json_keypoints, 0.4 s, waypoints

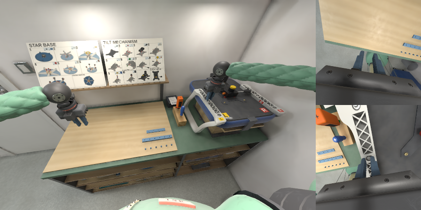R 668 -419 1065, 0 0 -100, 6 -100 0, 14. L 535 369 1060, 0 0 -100, 6 -100 0, 26. Base. Head -6 43. Camera 143 -9 1532, 72 -7 -69, -10 -100 0
{"right": {"points": [668.3, -419.0, 1185.2, 667.0, -402.2, 1065.2, 669.1, -435.7, 1065.2]}, "left": {"points": [535.3, 369.0, 1179.9, 536.5, 346.4, 1059.9, 533.7, 392.2, 1060.0]}, "base": [0.0, 0.0, 0.000], "head": [-0.100, 0.749]}

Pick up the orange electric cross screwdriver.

{"right": {"points": [717.7, -351.7, 1204.1, 715.4, -314.9, 1084.1, 719.4, -388.3, 1084.1]}, "left": {"points": [535.5, 369.5, 1179.6, 536.8, 347.0, 1059.5, 533.9, 392.8, 1059.6]}}
